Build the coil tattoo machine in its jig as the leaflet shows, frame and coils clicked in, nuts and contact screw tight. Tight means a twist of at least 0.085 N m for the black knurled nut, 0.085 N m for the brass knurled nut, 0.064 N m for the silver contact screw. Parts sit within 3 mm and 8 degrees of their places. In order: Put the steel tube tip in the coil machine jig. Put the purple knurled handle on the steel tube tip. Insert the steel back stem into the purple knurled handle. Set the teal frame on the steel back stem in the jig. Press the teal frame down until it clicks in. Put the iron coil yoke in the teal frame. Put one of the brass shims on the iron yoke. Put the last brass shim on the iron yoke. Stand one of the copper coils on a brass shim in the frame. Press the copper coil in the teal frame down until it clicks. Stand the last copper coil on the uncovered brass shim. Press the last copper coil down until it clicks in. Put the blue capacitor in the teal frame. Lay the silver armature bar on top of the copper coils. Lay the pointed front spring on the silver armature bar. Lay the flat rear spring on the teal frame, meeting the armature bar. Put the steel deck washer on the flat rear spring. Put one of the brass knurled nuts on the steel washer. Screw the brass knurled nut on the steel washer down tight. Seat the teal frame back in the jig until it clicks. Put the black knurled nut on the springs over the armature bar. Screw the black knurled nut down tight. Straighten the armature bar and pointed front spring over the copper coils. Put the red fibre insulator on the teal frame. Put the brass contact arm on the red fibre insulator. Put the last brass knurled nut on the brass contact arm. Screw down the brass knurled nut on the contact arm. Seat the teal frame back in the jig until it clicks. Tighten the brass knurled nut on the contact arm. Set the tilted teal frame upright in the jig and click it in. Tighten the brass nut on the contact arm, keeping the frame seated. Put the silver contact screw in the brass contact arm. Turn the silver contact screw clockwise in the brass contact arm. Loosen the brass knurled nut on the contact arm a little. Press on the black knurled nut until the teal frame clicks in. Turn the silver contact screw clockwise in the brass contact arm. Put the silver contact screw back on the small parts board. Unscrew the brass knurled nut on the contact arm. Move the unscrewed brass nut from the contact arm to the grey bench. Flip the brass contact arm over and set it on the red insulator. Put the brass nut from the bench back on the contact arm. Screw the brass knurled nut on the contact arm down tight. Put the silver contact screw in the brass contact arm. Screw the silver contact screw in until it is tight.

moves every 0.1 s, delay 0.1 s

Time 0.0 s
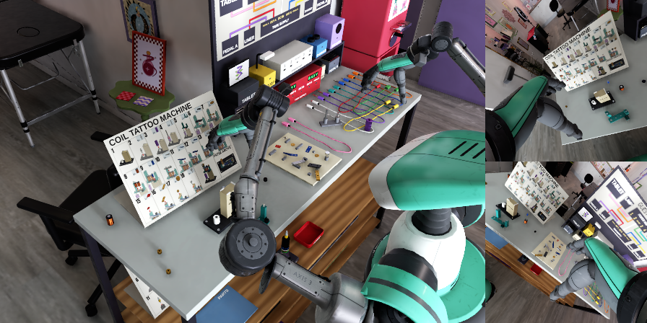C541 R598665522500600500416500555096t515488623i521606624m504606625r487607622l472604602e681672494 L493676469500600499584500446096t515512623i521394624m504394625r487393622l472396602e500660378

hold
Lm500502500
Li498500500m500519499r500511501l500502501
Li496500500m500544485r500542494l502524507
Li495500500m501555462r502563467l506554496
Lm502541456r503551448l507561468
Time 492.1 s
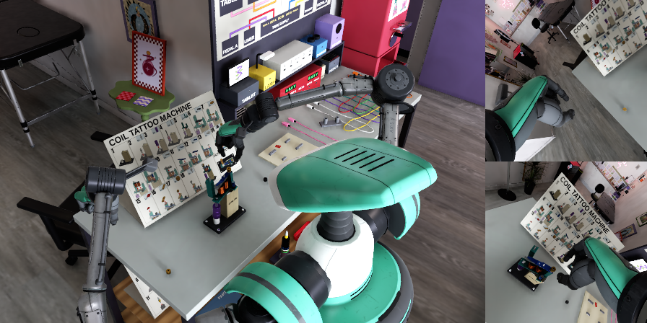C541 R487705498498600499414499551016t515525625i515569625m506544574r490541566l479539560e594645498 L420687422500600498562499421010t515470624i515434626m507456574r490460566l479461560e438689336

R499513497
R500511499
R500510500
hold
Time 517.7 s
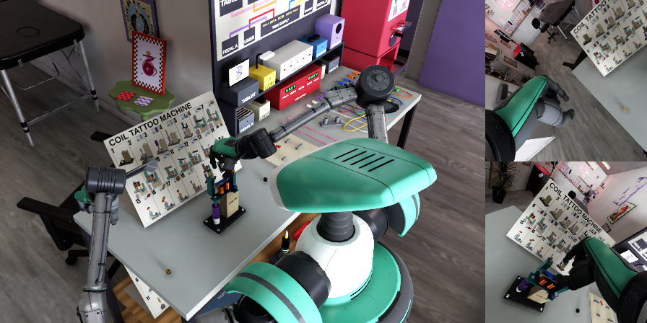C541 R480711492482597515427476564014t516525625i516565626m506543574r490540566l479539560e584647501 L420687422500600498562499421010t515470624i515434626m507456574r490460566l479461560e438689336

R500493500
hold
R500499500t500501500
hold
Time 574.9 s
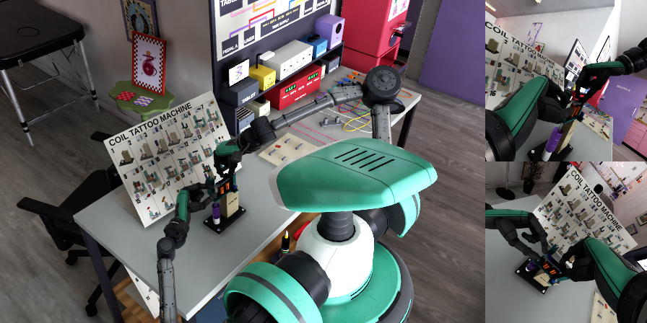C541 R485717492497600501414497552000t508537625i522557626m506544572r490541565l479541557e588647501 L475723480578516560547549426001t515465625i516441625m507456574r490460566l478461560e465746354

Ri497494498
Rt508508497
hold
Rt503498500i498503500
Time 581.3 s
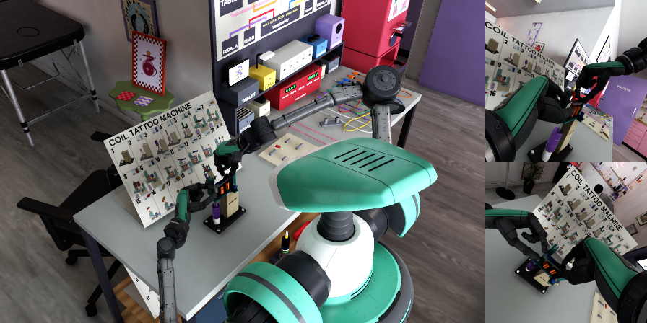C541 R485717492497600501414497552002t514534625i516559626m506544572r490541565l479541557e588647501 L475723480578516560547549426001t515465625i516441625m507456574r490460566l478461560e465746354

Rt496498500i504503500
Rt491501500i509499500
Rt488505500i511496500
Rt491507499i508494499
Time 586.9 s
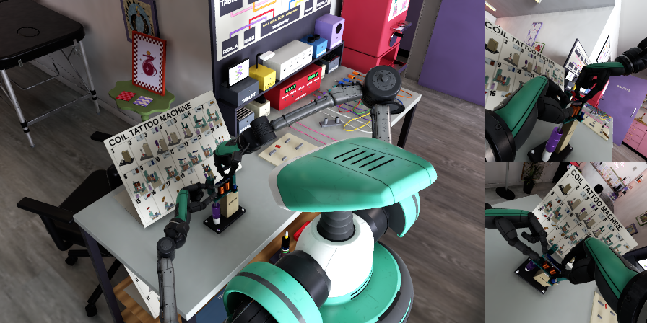C541 R485717493497600501414497552000t510537624i517558626m506544572r490541565l479541557e588648501 L475723480578516560547549426001t515465625i516441625m507456574r490460566l478461560e465746354

Rt506494501i499505500
Ri499505500
Rt499497500i503503500
Rt492500500i508500500
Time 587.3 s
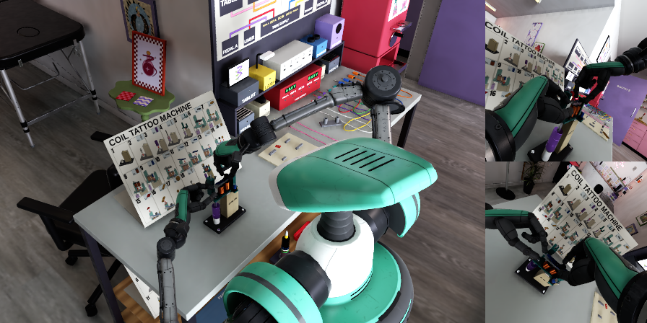C541 R485717492497600501414497552007t516532625i516562626m506544572r490541565l479541557e588648501 L475723479578516560547549426001t515465625i516441625m507456574r490460566l478461560e465746354

Rt488504500i511496500
Rt489506500i509495500
Rt496507499i503494499
Rt503508499i498492499
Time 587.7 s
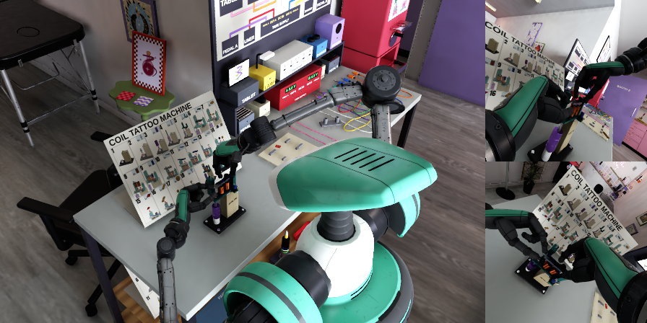C541 R485717492497600501414497552002t503535625i528559626m506544572r490541565l479541557e588647501 L475723480578516560547549426001t515465625i516441625m507456574r490460566l478461560e465746353

Rt507510499i495491498
Rt508505500
Ri497496498
Rt507504499i497496498
Rt508505499i497496498
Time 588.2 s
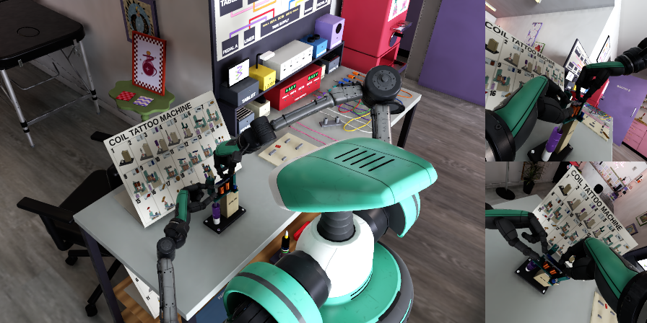C541 R485717492497600501414497552000t506539625i524555626m506544572r490541565l479541557e588647501 L475723480578516560547549426001t515465625i516441625m507456574r490460566l478461560e465746354

Rt508505498i496495498
Rt510505498i496495498
Ri496495498
Rt510507498i496494497
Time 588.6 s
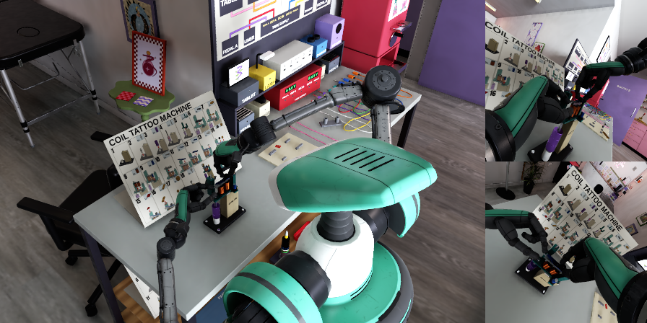C541 R485717492497600501414497552000t507537625i521557626m506544572r490541565l479541557e588648501 L475723480578516560547549426001t515465625i516441625m507456574r490460566l478461560e465746354

Rt510507498
Rt507507498
Rt506502499i500498499
Rt506496500i500504500
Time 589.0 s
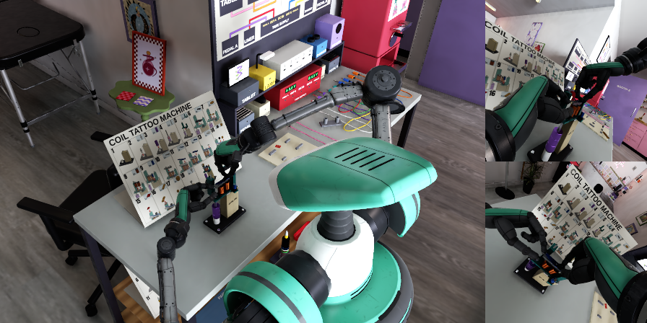C541 R485717493497600501414497552000t511537624i516558625m506544572r490541565l479541557e588648501 L475723480578516560547549426001t515465625i516442625m507456574r490460566l478461560e465746354

Rt505493501i499506501
hold
Ri500503500
Rt500499500
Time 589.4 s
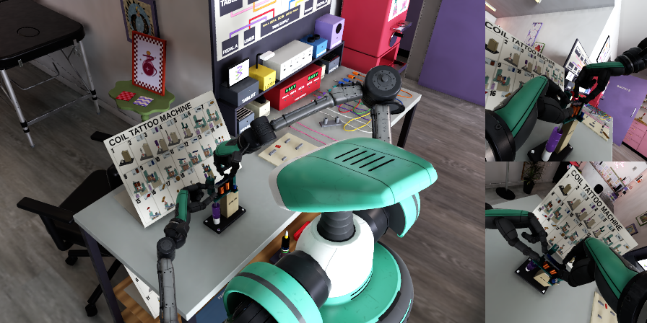C541 R485717492497600501414497552007t515531625i515563626m506544572r490541565l479541557e588647501 L475723479578516560547549426001t515465625i516442625m507456574r490460566l478461560e465746353

Ri501501500
Ri499500500
Ri499500500m500500502l500499501
Rr500499501
Rt500501500i500499500m500499502l500498502
R500500500500497500500i500498500l500499501
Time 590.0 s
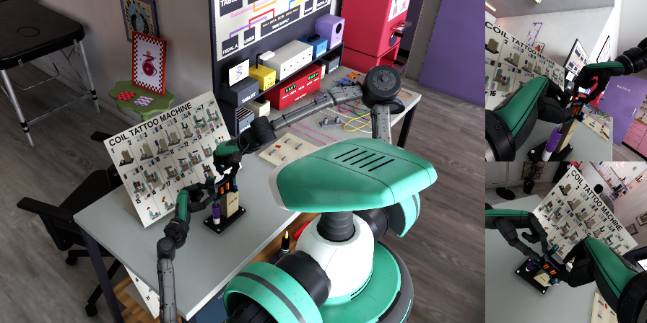C541 R485717492497600501414497552008t515530625i515564625m506544573r490541565l479540558e588647501 L475723480578516560547549426001t515465625i516442625m507456574r490460566l478461560e465746354

R500500500500493500500
R501500500500490500500
R501500500501488500500
R500499500500488500500
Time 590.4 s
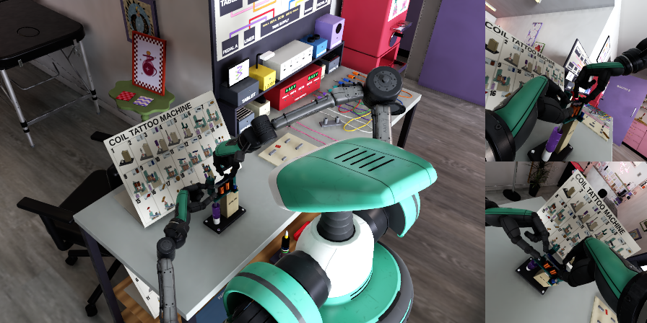C541 R485717492497600501410497543006t516531625i515562625m507543574r490540566l479539559e590650502 L475723480578516560547549426001t515465625i516442625m507456574r490460566l478461560e465746354

R500499500500487500500
R500499501500487501500
R500500500500488501500
R500500500500489500500
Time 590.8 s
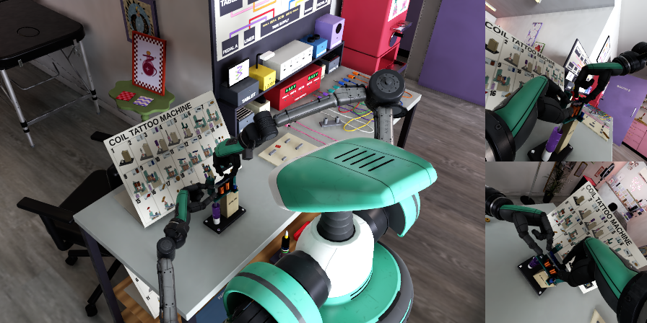C541 R485717492496600501404496526006t515531625i515562625m507543574r490540566l479539559e593653504 L475723480578516560547549426001t515465625i516442625m507456574r490460566l478461560e465746354

R500500500500491500500
R500500500500494500500
hold
hold
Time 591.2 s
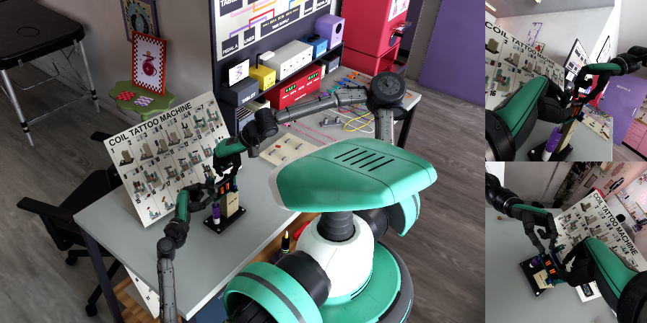C541 R485717492496600500401496516006t515531625i515562625m507543574r490540566l479539559e593654504 L475723480578516560547549426001t515465625i516442625m507456574r490460566l478461560e465746354

hold
hold
R500499500
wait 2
Rt500506499i501495500
hold
Ri501495500
